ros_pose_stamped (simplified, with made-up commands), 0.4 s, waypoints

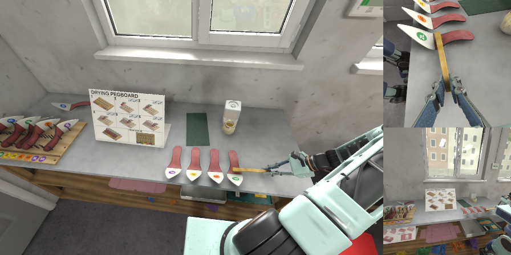R 384 -197 33, 12 64 -76, 98 3 19, 13. Base. Head 6 49. Camera -2 143 763, 66 7 -75, 10 -99 0
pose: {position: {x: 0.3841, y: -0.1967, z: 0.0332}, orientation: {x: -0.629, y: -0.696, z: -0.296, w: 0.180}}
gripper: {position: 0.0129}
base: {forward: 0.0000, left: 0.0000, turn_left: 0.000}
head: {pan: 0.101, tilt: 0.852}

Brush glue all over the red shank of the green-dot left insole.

pose: {position: {x: 0.3843, y: -0.2398, z: 0.0324}, orientation: {x: -0.627, y: -0.695, z: -0.299, w: 0.184}}
gripper: {position: 0.0101}
base: {forward: 0.0000, left: -0.0002, turn_left: 0.000}
head: {pan: 0.098, tilt: 0.850}
